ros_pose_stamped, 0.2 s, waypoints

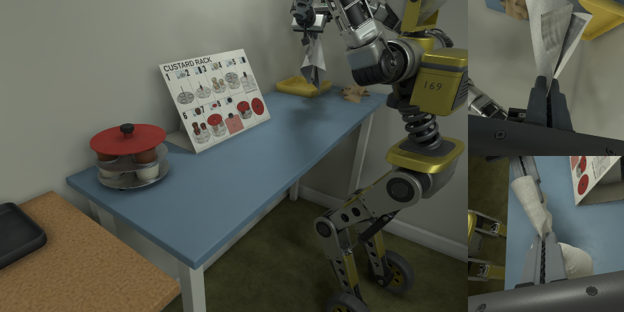R 450 -93 332, -23 71 -67, 96 26 -6, 2. L 420 -17 316, 27 -81 -51, 95 32 0, 2. Base. Camera -343 1077 463, 66 -59 -46, -66 -75 0
right_pose: {position: {x: 0.4503, y: -0.0929, z: 0.3321}, orientation: {x: -0.564, y: -0.718, z: -0.226, w: 0.341}}
right_gripper: {position: 0.0020}
left_pose: {position: {x: 0.4198, y: -0.0174, z: 0.3156}, orientation: {x: 0.509, y: 0.706, z: -0.289, w: 0.400}}
left_gripper: {position: 0.0022}
base: {forward: 0.0000, left: 0.0000, turn_left: 0.000}

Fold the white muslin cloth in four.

right_pose: {position: {x: 0.4502, y: -0.0928, z: 0.3320}, orientation: {x: -0.563, y: -0.718, z: -0.225, w: 0.340}}
right_gripper: {position: 0.0000}
left_pose: {position: {x: 0.4197, y: -0.0175, z: 0.3155}, orientation: {x: 0.509, y: 0.705, z: -0.289, w: 0.400}}
left_gripper: {position: 0.0000}
base: {forward: -0.0002, left: 0.0000, turn_left: 0.000}
